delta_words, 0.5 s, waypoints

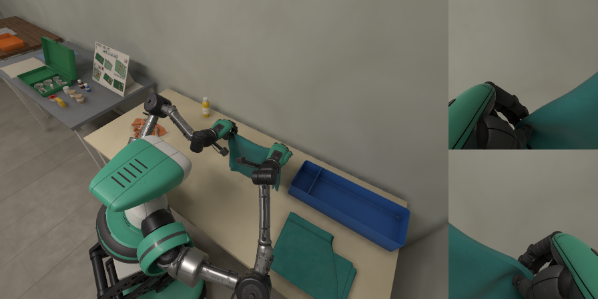R 221 669 581, 28 82 49, 42 -57 71, 0, tips 19 46 121, 23 62 126, 3 60 126, -13 53 122, -28 55 109. L 44 670 703, 35 82 44, -51 57 -65, 0, tips 18 -47 120, 22 -61 126, 5 -59 125, -12 -54 122, -28 -55 110. Base. Camera 1761, 1 74 68, 100 -1 0

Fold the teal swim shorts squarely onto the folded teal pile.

R near 1 tipaway 0 close 1t502533479i496472488m501486493r500500500l500500500 L left 1 tipaway 0t503469480i498526489m500512494r500500500 B500492500
